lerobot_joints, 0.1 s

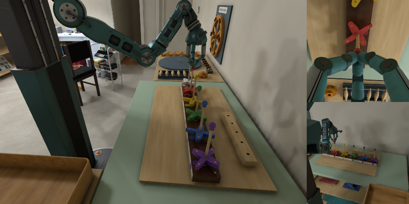R joints -21 50 93 -29 -110 -153, 583 135 220, 0 0 -100, -91 42 0, 1, tips 0 -9 153, 6 4 154, -8 5 153. Torso joints 619. Base. Camera 476 -694 476, -10 85 -51, 99 11 -1
{"j1.pos": -20.7, "j2.pos": 50.2, "j3.pos": 93.2, "j4.pos": -29.4, "j5.pos": -110.2, "j6.pos": -152.9, "grip.pos": 0, "thumb_x.pos": 0.0, "thumb_y.pos": -9.2, "thumb_z.pos": 152.9, "index_x.pos": 6.2, "index_y.pos": 3.6, "index_z.pos": 153.6, "middle_x.pos": -8.3, "middle_y.pos": 4.8, "middle_z.pos": 153.1, "t1.pos": 619.1, "forward.pos": 0.0, "left.pos": 0.0, "turn_left.pos": 0.0}

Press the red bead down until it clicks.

{"j1.pos": -20.6, "j2.pos": 50.2, "j3.pos": 93.2, "j4.pos": -29.4, "j5.pos": -110.2, "j6.pos": -153.0, "grip.pos": 0, "thumb_x.pos": 0.0, "thumb_y.pos": -3.9, "thumb_z.pos": 151.1, "index_x.pos": -0.7, "index_y.pos": -0.4, "index_z.pos": 149.8, "middle_x.pos": -1.9, "middle_y.pos": 0.6, "middle_z.pos": 149.6, "t1.pos": 619.1, "forward.pos": 0.0, "left.pos": 0.0, "turn_left.pos": 0.0}
